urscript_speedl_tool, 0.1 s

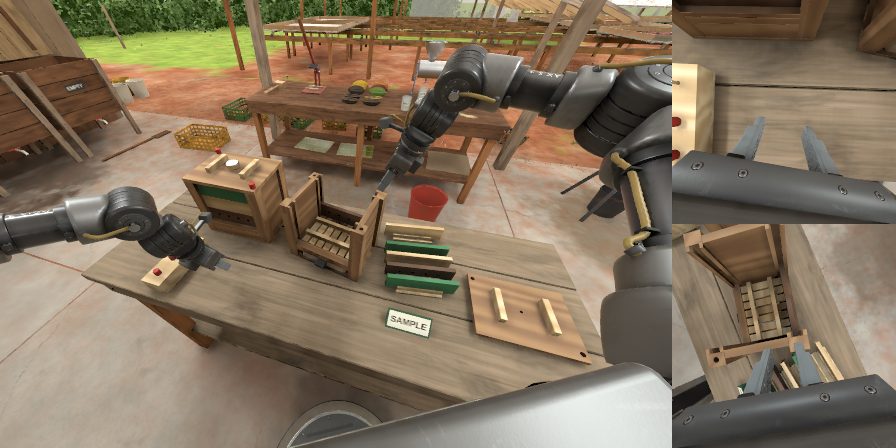R 135 362 522, -33 93 17, 45 0 89, 30. L -350 552 389, 6 94 34, 89 11 -44, 52. Base. Head -11 45. Camera 1479, 0 71 70, 100 0 0

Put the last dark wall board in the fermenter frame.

speedl(in_tool([-0.227, -0.046, 0.029, 0.09, -0.02, -0.19]), a=5) # right
rq_move(186) # right
speedl(in_tool([0.000, 0.000, 0.000, 0.00, 0.00, 0.00]), a=5) # left
rq_move(135) # left
set_base([0.000, 0.000, 0.00])
set_head([0.00, 0.00])
